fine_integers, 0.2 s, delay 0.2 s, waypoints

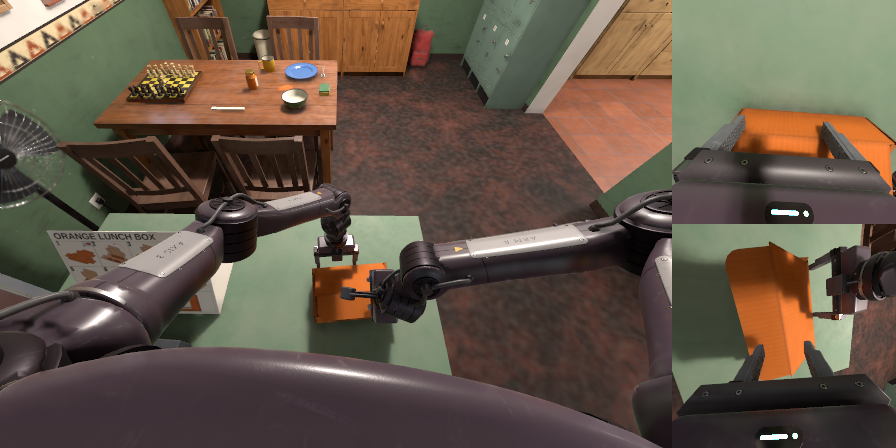R 356 -54 214, 35 16 -92, 92 13 37, 56. L 495 56 75, -12 -2 -99, 21 -98 0, 110. Base. Camera 128 8 850, 56 7 -83, 13 -99 0
35633,-5385,21398,18956,22345,5319,5619,49470,5641,7539,31081,3244,-1889,10987,0,0,0

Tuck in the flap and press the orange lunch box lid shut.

35199,-3472,18442,17650,21815,5130,5619,49464,5770,7548,31074,3082,-1873,10987,-28,6,0
